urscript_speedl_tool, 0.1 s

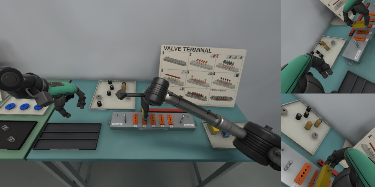R 38 443 373, 1 100 -2, -4 2 100, 51, tips 16 15 125, 24 80 125, 6 80 125, -10 43 56, -22 42 51. L -219 374 308, 0 100 -1, -50 -1 -87, 36, tips 15 -22 124, 24 -72 125, 6 -72 125, -10 -40 66, -21 -39 59. Base. Camera 535, 3 68 73, 100 -4 0

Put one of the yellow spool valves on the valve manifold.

speedl(in_tool([0.009, 0.006, 0.020, 0.00, 0.03, 0.08]), a=5) # right
rq_move(160) # right
set_thumb([0.000, 0.000, 0.000]) # right
set_index([0.000, 0.000, 0.000]) # right
set_middle([0.000, 0.000, 0.000]) # right
set_ring([0.000, 0.000, 0.000]) # right
set_little([0.000, 0.000, 0.000]) # right
speedl(in_tool([0.000, 0.000, 0.000, 0.00, 0.00, 0.00]), a=5) # left
rq_move(159) # left
set_thumb([0.000, 0.000, 0.000]) # left
set_index([0.000, 0.000, 0.000]) # left
set_middle([0.000, 0.000, 0.000]) # left
set_ring([0.000, 0.000, 0.000]) # left
set_little([0.000, 0.000, 0.000]) # left
set_base([0.000, 0.000, 0.00])
